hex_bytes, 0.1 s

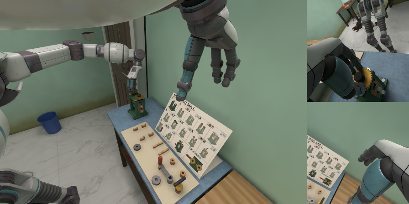R 121 154 302, 0 100 0, 83 0 55, 119, tips 21 -14 152, 30 130 154, 6 130 155. L -162 505 957, -1 100 -3, 24 4 97, 32, tips 21 -32 153, 34 -85 154, 9 -84 154. Camera 721, -1 56 83, 100 1 0

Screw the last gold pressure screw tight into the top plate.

8008008008008008000008008008008008008008008008008077F77E68007EA58FBF67FE7E97FA800800800800800800
